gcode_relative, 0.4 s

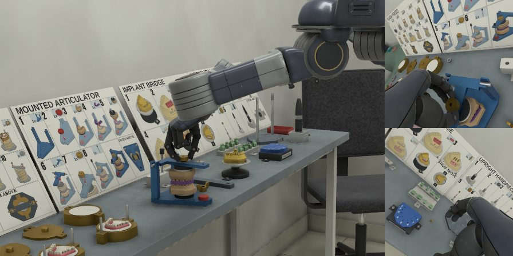R 386 -437 237, 0 0 -100, 100 9 0, 68, tips 15 5 124, 23 88 125, 6 88 125, -10 41 66, -21 40 59. L 459 196 126, 1 0 -100, -71 -71 0, 20, tips 15 -30 124, 24 -65 125, 6 -65 125, -10 -40 64, -21 -40 58. Base. Camera -436 1566 521, 52 -83 -19, -85 -53 -2

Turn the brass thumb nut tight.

T1 G91 G1 X0.0 Y0.0 Z0.0 A0.0 B0.0 C0.0 S68.7
T2 G91 G1 X-0.3 Y-0.2 Z-4.6 A0.0 B0.0 C-2.6 S4.3
T2 M100 (thumb) 0.1 -1.4 0.1
T2 M100 (index) 0.8 1.5 -0.3
T2 M100 (ring) 0.1 0.2 -3.4
T2 M100 (little) -0.3 -0.1 -2.9
